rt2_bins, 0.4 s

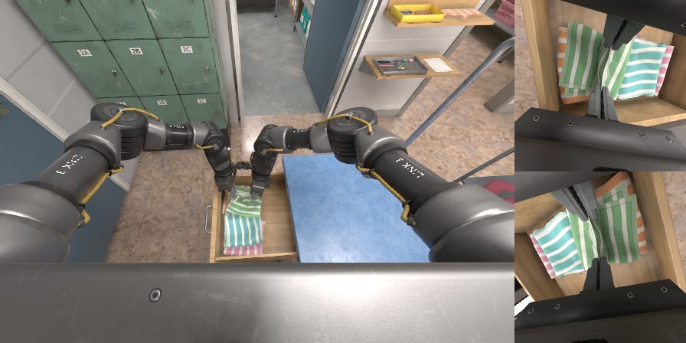R 456 12 818, -22 18 -96, 96 -12 -24, 3. L 467 96 818, -25 -19 -95, -96 12 23, 3. Base. Head 0 58. Camera 119 0 1546, 53 0 -85, 0 -100 0

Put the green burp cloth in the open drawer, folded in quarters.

0 141 127 119 127 125 128 247 140 128 120 128 125 128 247 128 128 128 128 128
